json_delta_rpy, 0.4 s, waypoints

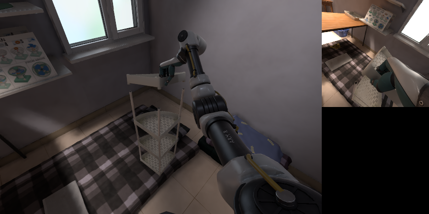R 591 -416 1077, -12 26 -96, 89 46 1, 0, tips 16 38 123, 21 50 126, 3 48 124, -13 46 121, -27 47 109. Base. Head -33 41. Camera 75 -52 1480, 62 -41 -67, -55 -84 1

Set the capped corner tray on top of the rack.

{"arm": {"position": {"x": -1.7, "y": -0.5, "z": -16.4}, "rotation": {"roll": 0.0, "pitch": -0.2, "yaw": -0.1}, "thumb": {"thumb_x": 3.2, "thumb_y": 31.6, "thumb_z": -16.7}, "index": {"index_x": -1.3, "index_y": -20.7, "index_z": -9.9}, "middle": {"middle_x": 1.0, "middle_y": -5.7, "middle_z": -3.2}, "ring": {"ring_x": 1.0, "ring_y": -3.6, "ring_z": -1.9}, "little": {"little_x": 0.1, "little_y": -0.1, "little_z": -0.1}}, "base": {"forward": -0.1, "left": -0.2, "turn_left": -0.1}, "head": {"pan": 0.2, "tilt": -1.0}}
